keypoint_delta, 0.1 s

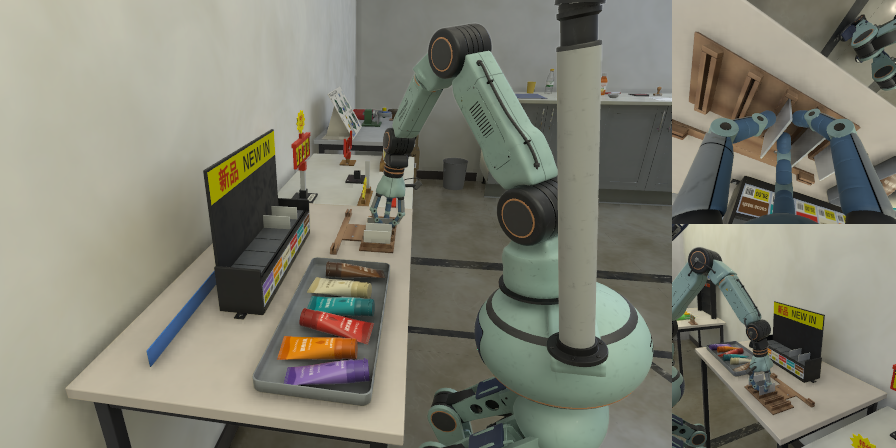R 151 517 1241, -11 99 3, -17 1 -98, 22, tips 0 -19 147, 17 10 147, -17 9 146. Base. Camera 567, 0 39 92, 100 1 0

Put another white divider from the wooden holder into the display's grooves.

R500500500499500494501500507t500505500i495497500m504498500 B500500500
